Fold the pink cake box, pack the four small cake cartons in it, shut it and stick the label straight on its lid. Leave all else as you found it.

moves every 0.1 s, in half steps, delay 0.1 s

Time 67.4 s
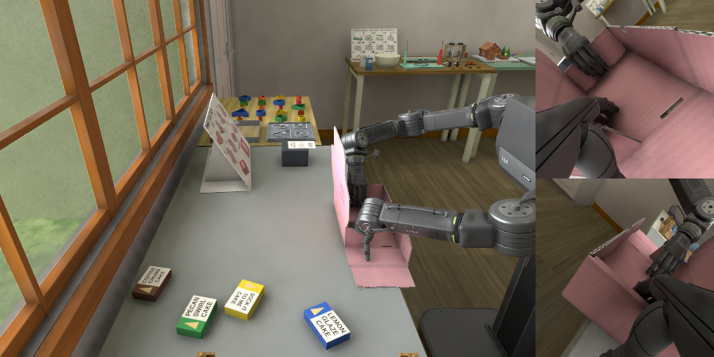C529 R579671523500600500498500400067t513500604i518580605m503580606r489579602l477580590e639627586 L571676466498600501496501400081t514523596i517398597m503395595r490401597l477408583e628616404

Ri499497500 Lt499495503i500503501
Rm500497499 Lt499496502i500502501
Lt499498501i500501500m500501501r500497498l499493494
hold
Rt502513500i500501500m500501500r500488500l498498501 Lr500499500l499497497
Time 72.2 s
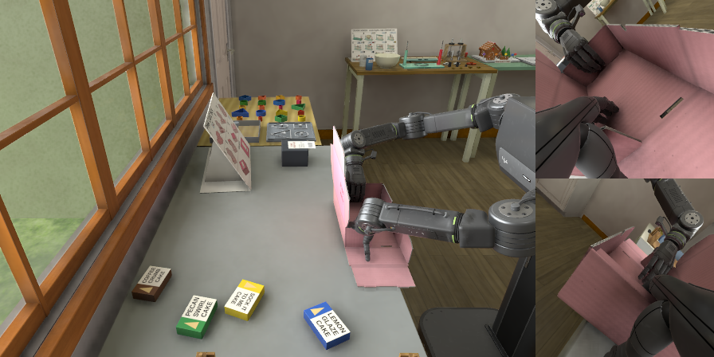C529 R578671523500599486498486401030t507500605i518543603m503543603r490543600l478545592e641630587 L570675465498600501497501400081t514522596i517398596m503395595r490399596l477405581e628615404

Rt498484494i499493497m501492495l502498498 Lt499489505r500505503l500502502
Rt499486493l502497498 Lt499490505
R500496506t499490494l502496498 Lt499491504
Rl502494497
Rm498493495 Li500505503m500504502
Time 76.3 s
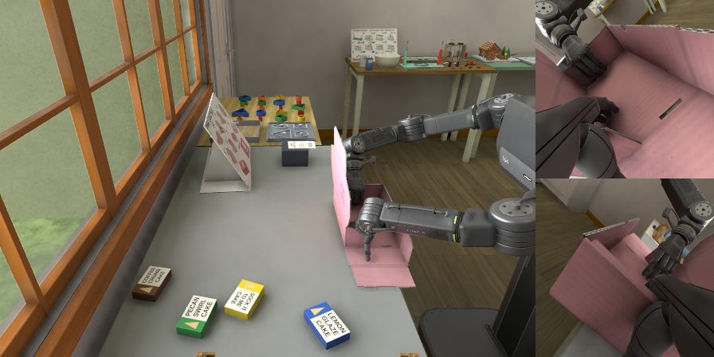C529 R577674520499600490499490400048t505475595i517536600m504536600r491538600l480543589e638631583 L571676466498600501497500400081t513523596i517398596m502395595r489397595l477404579e628616404

R500494497t496503500i502513505m500505503
R500476497 Lt500496502r500506503l500502502
R499462496t501501501i500502501m500499499e493476507
R499462496t504499501i499495498
Rt507498501i499493498 Lt499494503i500503502m500502502
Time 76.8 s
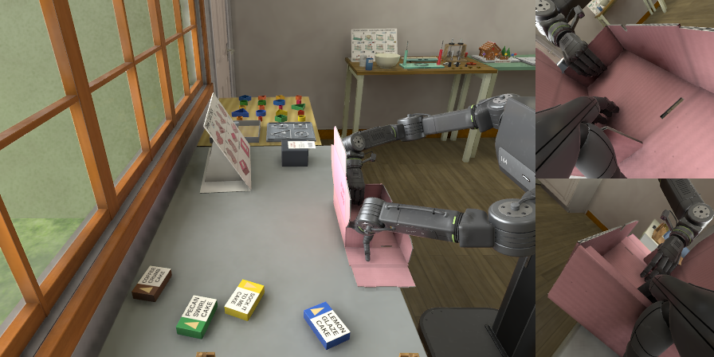C529 R577671520500600491499491400054t501476594i518547604m505539603r491538600l480543589e638630584 L570676466498600501497501400081t514523596i518398597m503395595r489400596l477405581e628616404

Rt502500501m500501500r500501499 Lt499493504i500504502
Rt498500500m499503500r499502499 Lt499492504m500503502
Rr499502499 Lt499494503i500503502r501498499l500495496
Rt497498498r499502499 Lt499495502i500502501m500502502r501497498
Rm500501500 Li500503501r501500500l500498498
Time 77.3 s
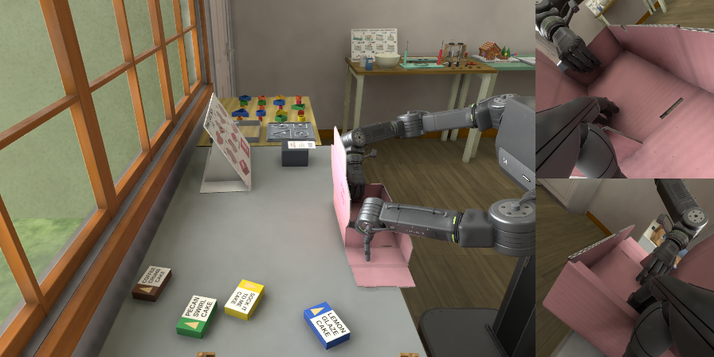C529 R577668520500600491499491400048t503479597i517540602m504539601r491539599l480543589e637628585 L571676466498600501497501400081t514523596i517399597m503395595r489400596l476405581e628616404

R500504497 Li500503501r500504502l500503502
Rm500501500 Lt499496502
Lt499494503
Lt499492504i500504502m500503502
Lt499491504
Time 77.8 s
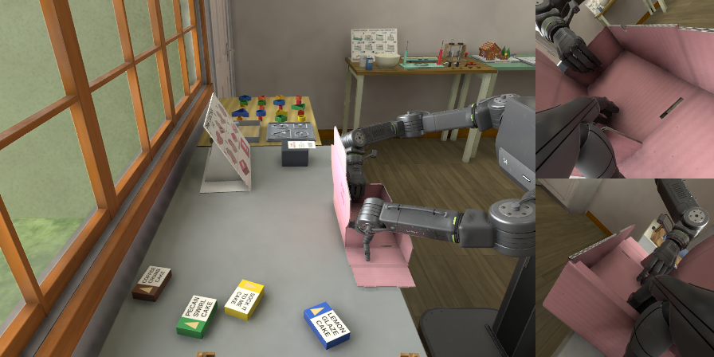C529 R577669520500600491499491400052t502476595i517540602m504540601r490540598l480543589e637628585 L571676466498600501497501400081t514522596i517399596m503395595r490400597l477408583e628616404

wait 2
Ri500508502m500510504r500510503l499510502
Rm500509503l499512503
Ri499514504m500511504r501513505l500512502
Ri500514504m500514505r500513504l501512501
Ri500514503m500514504r500514503l501512500
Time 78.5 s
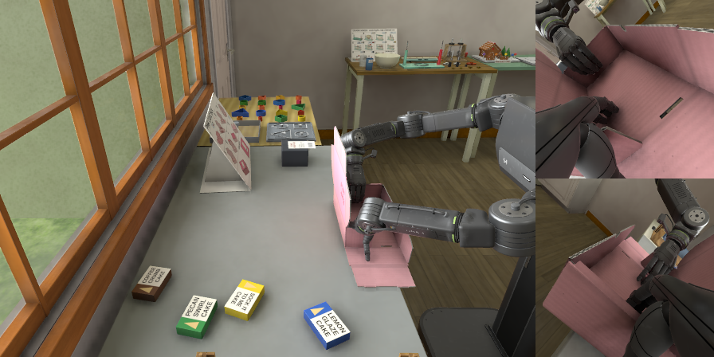C529 R577669520500600491499491400063t502476595i517551606m503551605r491552602l479555592e637628585 L571676466498600500496500400081t514522596i517399596m503395595r490400596l477408583e628616404

Ri501514501m500514503r499514502l499512500
Ri501515500m500515502r499514501l498512499
Ri501515500m500515501r499514500l497512498
Ri501514499m500515500r499514499l497512497 Lt499493503
Ri501514498m500515499r499514498l497511496
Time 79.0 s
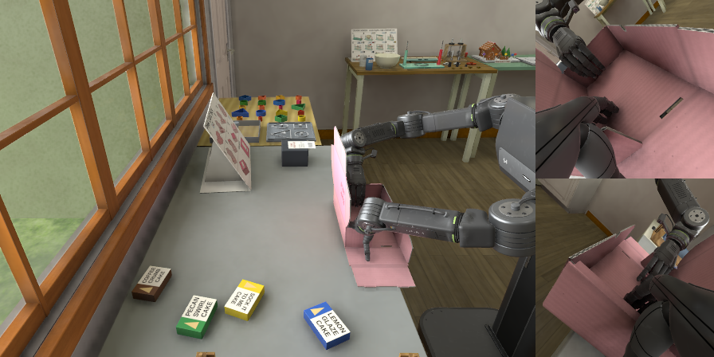C529 R577669520500600491499491400080t502476595i518575608m503575610r489574605l477574591e637628585 L571676466498600501496500400081t514522596i517399596m503395595r490400596l477407582e628616404

Rm500515498r499514497l497511496
Ri501509497m500515497r499514496l497511495
Ri501508497m500515496r499514495l497511494
R501504501i501508497m500515495r499514494l498508495
R512514513506508500500i501510496m500514494r499513493l499506495
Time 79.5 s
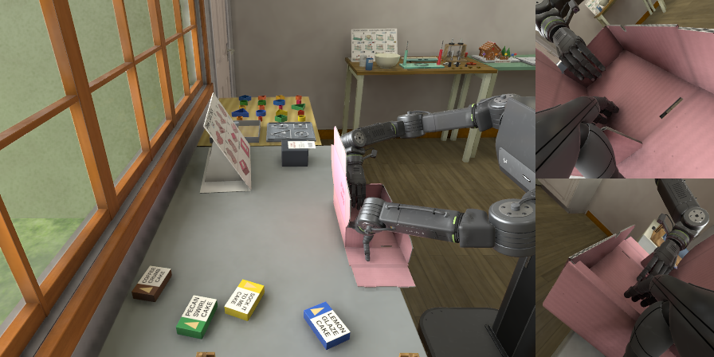C529 R577669520500600491499491400080t502476595i520590604m503599606r488597600l472592583e637628585 L571676466498600501496500400081t514522596i517399596m503395595r489400596l477407582e628616404

R520528525510514499500i500509496m500514493r499513492l499504497
R519538523510514499500m500513492r499512491l499504497
R509542513i500505497m500513491r499509493
R503540503i501505497m500509493r499506496l499504496
R500536500i501505496r499503498
